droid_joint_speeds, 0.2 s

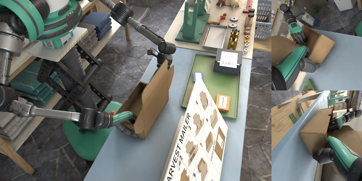R joints 13 57 -25 93 -88 34 80, 531 -304 26, 67 -9 -74, 16 99 2, 5, tips 16 37 124, 21 57 125, 4 57 125, -12 57 122, -28 57 109. L joints 59 -3 -49 41 72 -69 -93, 560 -85 29, 27 -7 -96, 38 92 4, 5, tips 15 -38 125, 21 -60 126, 4 -57 125, -13 -53 121, -27 -55 109. Torso joints 334. Base. Camera 778 -721 784, -32 61 -73, 92 38 -9

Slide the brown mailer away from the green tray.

[-0.01, 0.00, 0.01, -0.02, 0.02, 0.00, -0.03, 1.00, 0.000, 0.000, 0.000, 0.000, 0.000, 0.000, 0.000, 0.000, 0.000, 0.000, 0.000, 0.000, 0.000, 0.000, 0.000, 0.06, -0.07, 0.01, -0.15, 0.01, 0.00, -0.04, 1.00, 0.000, 0.000, 0.000, 0.000, 0.000, 0.000, 0.000, 0.000, 0.000, 0.000, 0.000, 0.000, 0.000, 0.000, 0.000, 0.000, 0.000, 0.000, 0.00]
